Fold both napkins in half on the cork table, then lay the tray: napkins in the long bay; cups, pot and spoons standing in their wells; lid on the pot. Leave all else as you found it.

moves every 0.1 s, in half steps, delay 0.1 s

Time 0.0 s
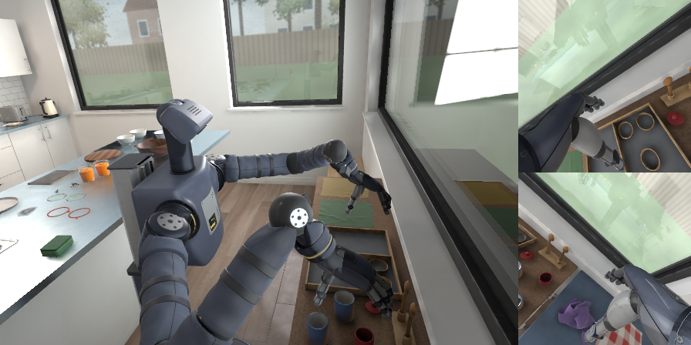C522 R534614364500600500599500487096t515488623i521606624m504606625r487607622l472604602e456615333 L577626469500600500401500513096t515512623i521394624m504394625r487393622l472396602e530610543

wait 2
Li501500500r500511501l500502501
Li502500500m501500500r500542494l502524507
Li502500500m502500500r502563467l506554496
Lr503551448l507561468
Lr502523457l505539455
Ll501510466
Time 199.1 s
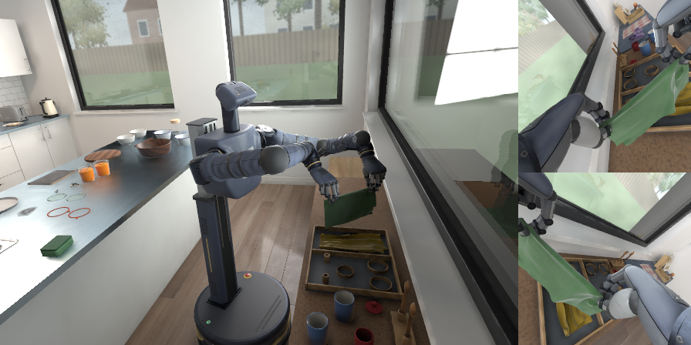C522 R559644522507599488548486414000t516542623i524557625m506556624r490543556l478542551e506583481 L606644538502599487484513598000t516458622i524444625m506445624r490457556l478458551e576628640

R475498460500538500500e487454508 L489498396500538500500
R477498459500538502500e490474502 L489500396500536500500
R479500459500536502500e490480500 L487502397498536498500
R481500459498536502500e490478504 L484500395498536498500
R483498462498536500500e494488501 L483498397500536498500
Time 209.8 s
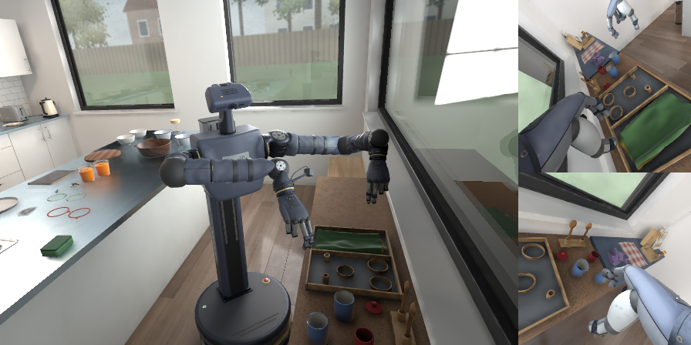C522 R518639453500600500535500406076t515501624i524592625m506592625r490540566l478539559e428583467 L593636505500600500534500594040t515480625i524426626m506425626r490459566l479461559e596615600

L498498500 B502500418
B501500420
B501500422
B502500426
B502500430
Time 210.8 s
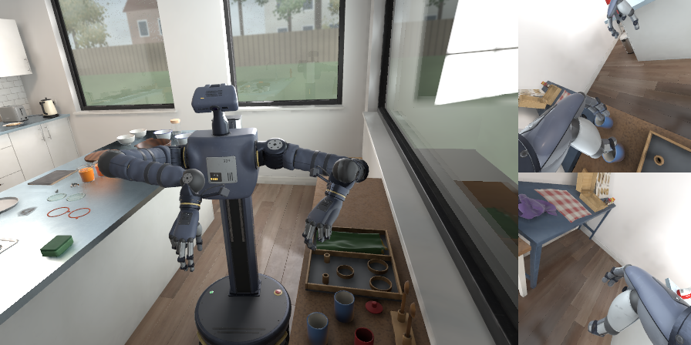C522 R440639439500600500481500402076t515501624i524592625m506592625r490540566l478539559e371583497 L531636444501600500578499563040t515480625i524426626m506425626r490459566l479461559e584615524

L502500502 B501500468
B501500476
R502500502 L502500502 B501500484
R504500499 L504500501 B500500493
R504500499 B505500499
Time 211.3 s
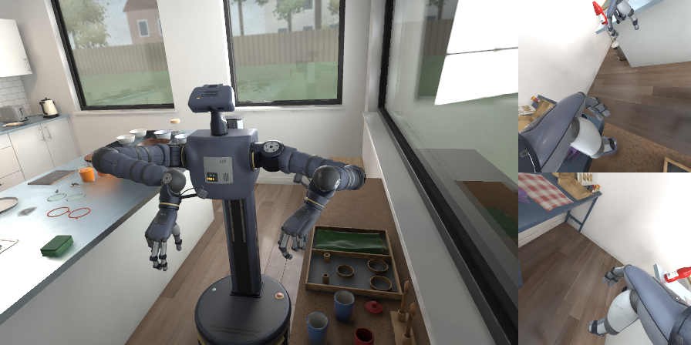C522 R425639441500600500470500404076t515501624i524592625m506592625r490540566l478539559e362583506 L516636436501600500584499554040t515480625i524426626m506425626r490459566l479461559e576615510

B516500501
B530500500
B543500499
B553500499
B558500500
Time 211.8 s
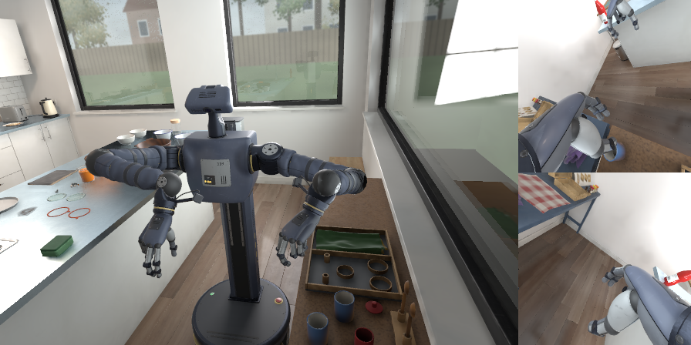C522 R423638430500600500470500405076t515501624i524592625m506592625r490540566l478539559e360583495 L514636425500600500584500554040t515480625i524426626m506425626r490459566l479461559e574615498

B559500500
B557500500
B551500500
B541500500
B528500500
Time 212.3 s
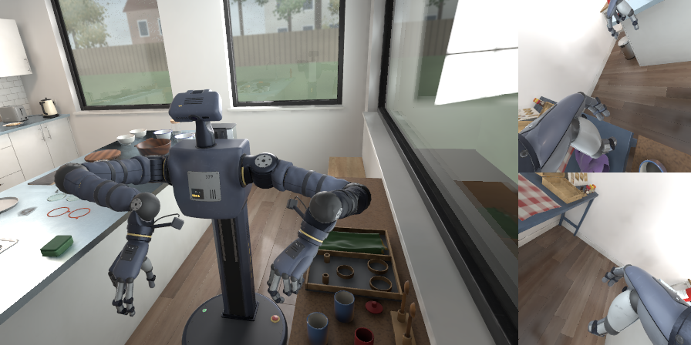C522 R416639399500600501470500405076t515501624i524592625m506592625r490540566l478539559e354583465 L507637394500600500584499554040t515480625i524426626m506425626r490459566l479461559e567615468

B514500500
B504500503
B500500509
B500500518
B500500527
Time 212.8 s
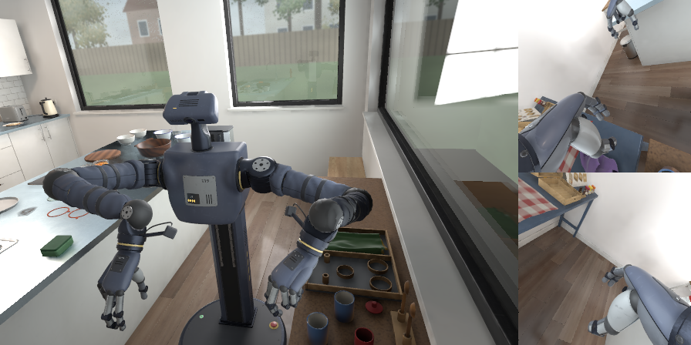C522 R415638392500600500471500404076t515501624i524592625m506592625r490540566l478539559e353583456 L506636388501600500584500554040t515480625i524426626m506425626r490459566l479461559e566615462

L504502497 B501500534
B502500541
R502498502 B502500548
L500500502 B501500555
R502500502 B502500561
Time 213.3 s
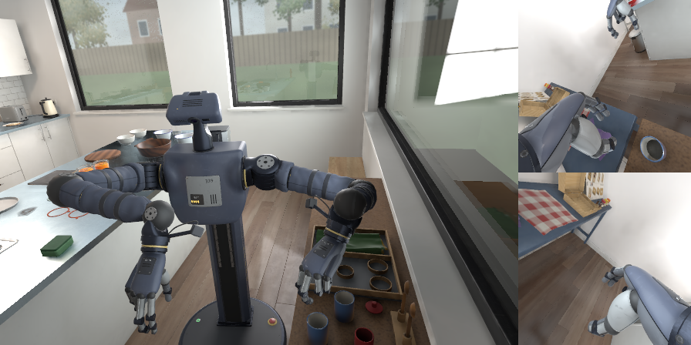C522 R435639388500600500484500401076t515501624i524592625m506592625r490540566l478539559e364583444 L526636397500600500576500565040t515480625i524426626m506425626r490459566l479461559e575615478

L502500502 B502500566
B502500571
B503500575
L500498502500498500500 B503500578
R502500500 B503500580
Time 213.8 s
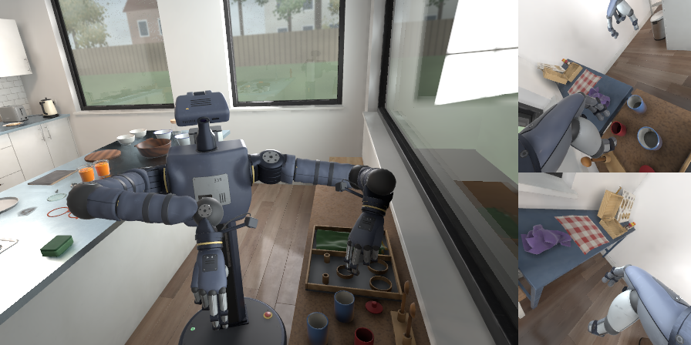C522 R472639389500600500510500400076t515501624i524592625m506592625r490540566l478539559e390583425 L558636421500600500557500582040t515480625i524426626m506425626r490459566l479461559e585615512

B503500582
B503500583
B502500583
B502500582
B503500580
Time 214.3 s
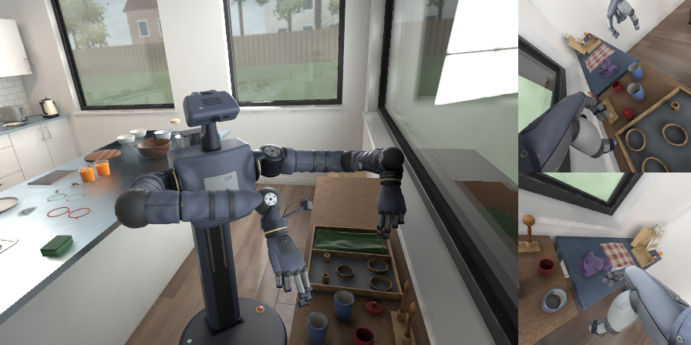C522 R516639403500600500540500408076t515501624i524592625m506592625r490540566l478539559e426583412 L587636459500600500528500596040t515480625i524426626m506425626r490459566l479461559e585615554

B503500578
B503500575
L498500500 B503500571
R498498500 B502500565
B502500560
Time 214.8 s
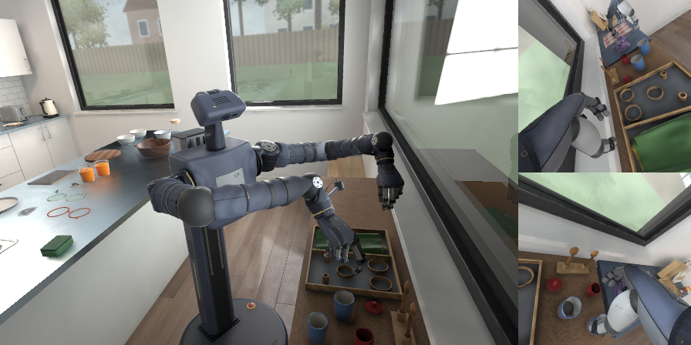C522 R550639427500600500564500423076t515501624i524592625m506592625r490540566l478539559e462583410 L603636502500600500499500600040t515480625i524426626m506425626r490459566l479461559e573615592

B502500554
R498500498 B502500547
L499500496 B501500540
B501500533
R498500498 B501500525
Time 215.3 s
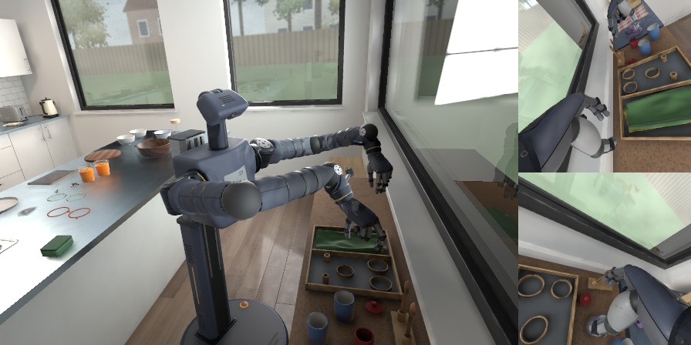C522 R569639448500600500578500437076t515501624i524592625m506592625r490540566l478539559e485583414 L606636532500600500480500598040t515480625i524426626m506425626r490459566l479461559e559615615

B501500516
R499500496 L499500496500502500500 B500500508
hold
L500498498
hold
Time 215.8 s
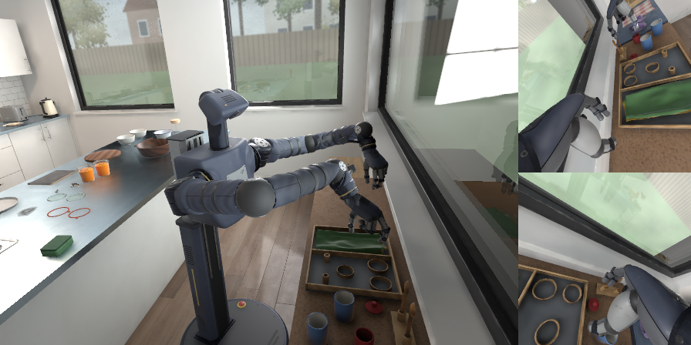C522 R573639455500600500581500442076t515501624i524592625m506592625r490540566l478539559e491583416 L605636540500600500475500597040t515480625i524426626m506425626r490459566l479461559e555615620

hold
R497500496
R482500479500498500500
R464500457500496500500
R447498438500494500500
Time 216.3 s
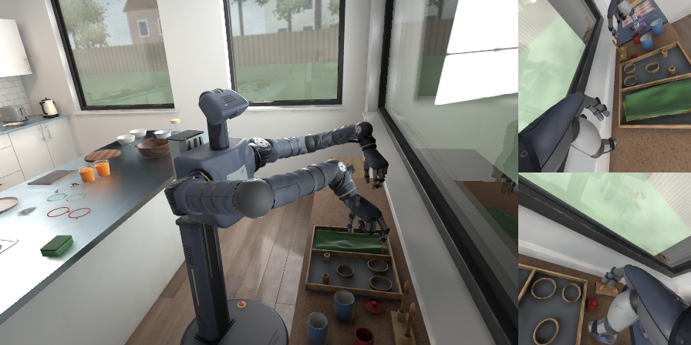C522 R572639453500600500582500442076t515501624i524592625m506592625r490540566l478539559e490583414 L606636540500600500475500597040t515480625i524426626m506425626r490459566l479461559e555615620

R437500428500494500500e423504440
R436506424500494500500e413502442
R439516425500494500500
R447540438500494500500
R460566454500494502500 L500500502
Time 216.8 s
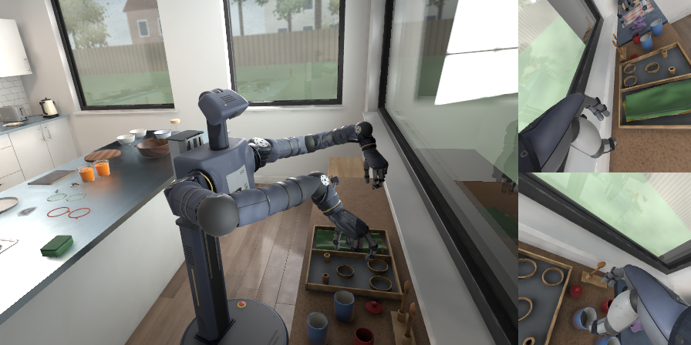C522 R556640434500600500585499447076t515501624i524592625m506592625r490540566l478539559e469585399 L606636540500600500475500597040t515480625i524426626m506425626r490459566l479461559e555615620

R479586473
R492594489e499540492 L500500500
R498586498
R500564500 L500500500
R500536500
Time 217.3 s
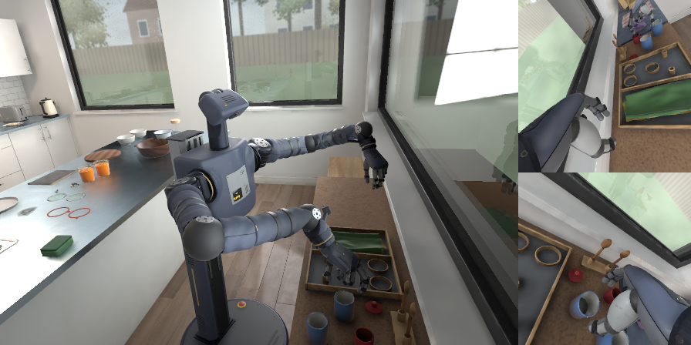C522 R550662427499600500586500449076t515501624i524592625m506592625r490540566l478539559e463596395 L606636540500600500475500597040t515480625i524426626m506425626r490459566l479461559e555615620

hold
hold
L500500500
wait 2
R498514500
R498530502
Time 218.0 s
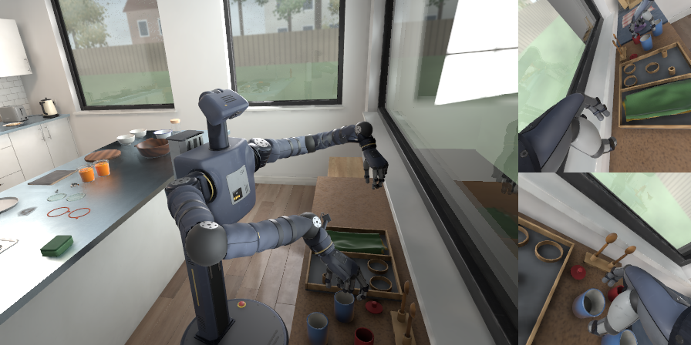C522 R550666427500600500586500449076t515501624i524592625m506592625r490540566l478539559e464598395 L606636540500600500475500597040t515480625i524426626m506425626r490459566l479461559e555615620

R500542502
R500544500
R500542500e509518503
R500536500e504514501
R500522500e504510501
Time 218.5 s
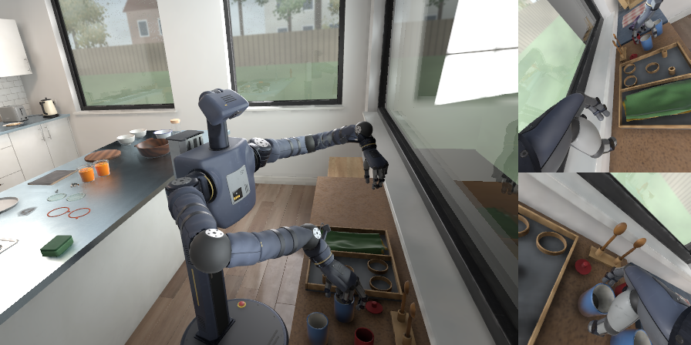C522 R550677428499600500586501449076t515501624i524592625m506592625r490540566l478539559e466604395 L606636540500600500475500597040t515480625i524426626m506425626r490459566l479461559e555615620

R498508500e500504500
hold
Rt500505500i500495500m500496500
Rt500512500i500487500m500488500
Rt500512500i500487500m500488500
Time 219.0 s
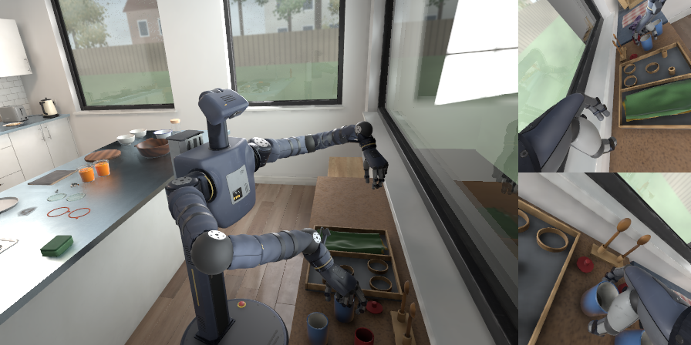C522 R550679428500600500586500449075t515502624i524591625m506591625r490540566l478539559e466605395 L606636540500600500475500597040t515480625i524426626m506425626r490459566l479461559e555615620

Rt500512500i500488500m500488500
Rt500501500i500499500m500497500
Rt501511499i499495500m500496499r500500498l501500499
Rt502525496i499489499m500491498r500500497l501500497
Rt503534492i498484497m500486496
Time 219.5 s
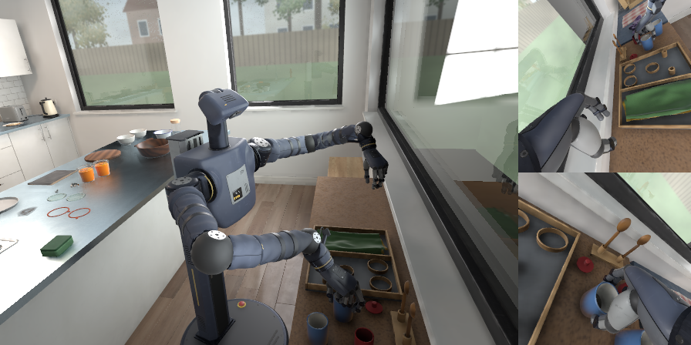C522 R550679428500600500586500449052t515512624i524580625m506580625r490540565l479539559e466605395 L606636540500600500475500597040t515480625i524426626m506425626r490459566l479461559e555615620

Rr500500497l501500497
Rt502535491i498480496m500482495r500500497l501501497
Rt502534491
Rr500500497l500500498
Rl500500498
R500496500r500501497l500500498
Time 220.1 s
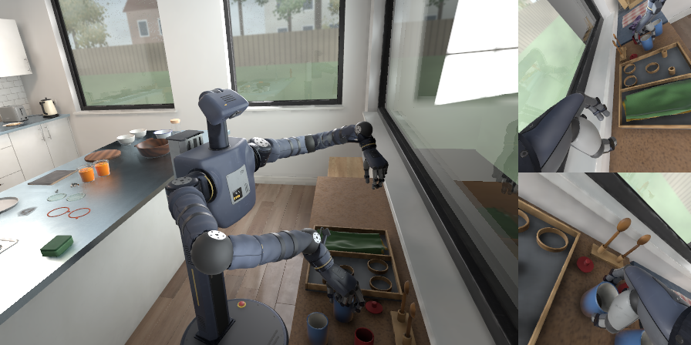C522 R550679428500600500586500449050t515514624i524579625m506579625r490540561l479540554e466605395 L606636540500600500475500597040t515480625i524426626m506425626r490459566l479461559e555615620

R500474500
R503450504
R517436519500506500500r500501498l500501499
R535438539500512500500e546470523
R553458560500516500500e576474542
